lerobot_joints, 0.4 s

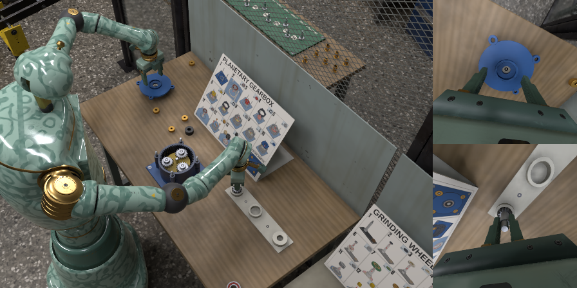R joints 74 9 -70 46 94 -103 -95, 605 -123 56, 1 0 -100, -33 -95 0, 19. L joints 84 78 -99 96 109 -82 -18, 416 480 75, 0 0 -100, 87 49 0, 74. Torso joints 351. Base. Camera 281 -987 1511, 16 58 -80, 96 -28 0
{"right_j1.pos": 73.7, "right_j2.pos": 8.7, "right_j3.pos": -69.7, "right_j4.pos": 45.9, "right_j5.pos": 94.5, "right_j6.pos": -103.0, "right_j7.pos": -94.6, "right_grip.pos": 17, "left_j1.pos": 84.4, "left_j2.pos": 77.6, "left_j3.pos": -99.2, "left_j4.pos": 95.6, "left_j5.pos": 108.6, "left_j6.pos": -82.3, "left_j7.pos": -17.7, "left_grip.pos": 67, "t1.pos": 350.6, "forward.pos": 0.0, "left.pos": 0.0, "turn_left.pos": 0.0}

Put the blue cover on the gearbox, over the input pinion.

{"right_j1.pos": 74.8, "right_j2.pos": 9.6, "right_j3.pos": -69.3, "right_j4.pos": 48.2, "right_j5.pos": 96.3, "right_j6.pos": -106.0, "right_j7.pos": -92.1, "right_grip.pos": 8, "left_j1.pos": 84.4, "left_j2.pos": 77.6, "left_j3.pos": -99.2, "left_j4.pos": 95.7, "left_j5.pos": 108.6, "left_j6.pos": -82.3, "left_j7.pos": -17.7, "left_grip.pos": 67, "t1.pos": 350.6, "forward.pos": 0.0, "left.pos": 0.0, "turn_left.pos": 0.0}
